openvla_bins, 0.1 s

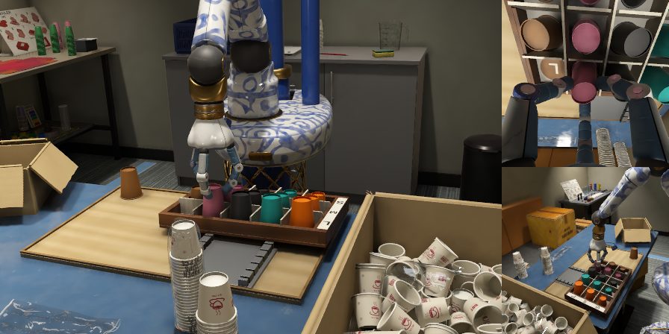R -77 44 1172, 3 96 28, 68 18 -71, 34, tips 0 -26 146, 21 12 146, -21 11 146. Base. Camera 546, -4 -94 -34

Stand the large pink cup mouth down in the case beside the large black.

128 130 128 128 128 128 34 128 128 128 128 128 128 128 128 128 128 128 128
